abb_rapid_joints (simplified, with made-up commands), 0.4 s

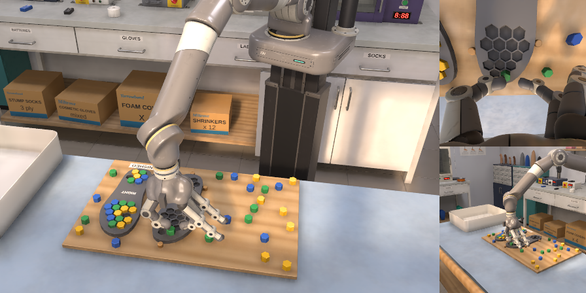R joints 3 68 5 67 -15 55 -127, 734 20 54, -3 8 -100, -37 93 8, 22, tips 0 -24 158, 30 119 162, 0 21 161, -30 119 162. Torso joints 881. Base. Camera 1385 535 862, -71 -42 -56, -52 86 1
MoveAbsJ [2.9,67.9,5.0,66.5,-15.2,55.3,-127.1], v10, fine, tool0;
g_MoveTo 21.5;
Set_thumb [0.0,-24.3,158.2];
Set_index [30.3,118.8,162.2];
Set_middle [0.0,20.5,160.7];
Set_ring [-30.3,118.8,162.2];
Set_torso [881.0];
Set_base [0.0,0.0,0.0];

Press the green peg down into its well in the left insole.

MoveAbsJ [3.1,69.5,5.8,65.8,-14.7,54.9,-127.2], v40, fine, tool0;
g_MoveTo 21.0;
Set_thumb [0.0,-23.2,158.3];
Set_index [30.3,121.9,159.1];
Set_middle [0.0,20.9,159.8];
Set_ring [-30.3,121.9,159.1];
Set_base [0.1,0.0,0.0];
